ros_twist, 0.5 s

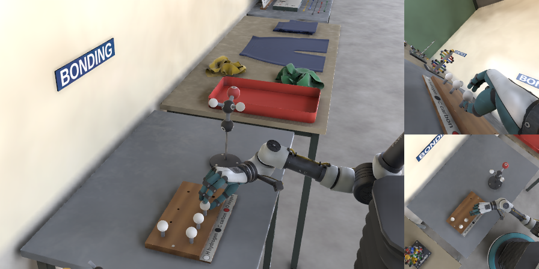R 592 -81 60, 56 59 -59, 36 47 81, 32, tips 15 23 125, 24 71 125, 6 70 125, -10 41 66, -21 39 59. Base. Camera 431 910 823, 16 -86 -48, -98 -19 2

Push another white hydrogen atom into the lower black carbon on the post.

twist: {linear: {x: 0.005, y: 0.004, z: -0.003}, angular: {x: 0.00, y: 0.00, z: 0.00}}
gripper: {position: 0.009}
thumb: {thumb_x: -0.002, thumb_y: 0.004, thumb_z: 0.000}
index: {index_x: 0.000, index_y: -0.013, index_z: 0.000}
middle: {middle_x: 0.000, middle_y: -0.003, middle_z: 0.001}
ring: {ring_x: 0.000, ring_y: 0.000, ring_z: 0.000}
little: {little_x: 0.000, little_y: 0.000, little_z: 0.000}
cmd_vel: {linear: {x: 0.000, y: 0.000}, angular: {z: 0.000}}
